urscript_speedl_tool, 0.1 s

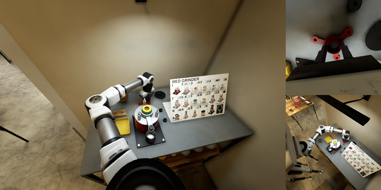R 31 605 564, -1 100 -1, 77 1 64, 44. Base. Head 4 44. Camera 632, 0 69 72, 100 0 0

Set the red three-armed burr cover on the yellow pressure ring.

speedl(in_tool([-0.001, -0.001, -0.069, 0.00, 0.00, 0.00]), a=5)
rq_move(181)
set_base([0.000, 0.000, 0.00])
set_head([0.00, 0.00])
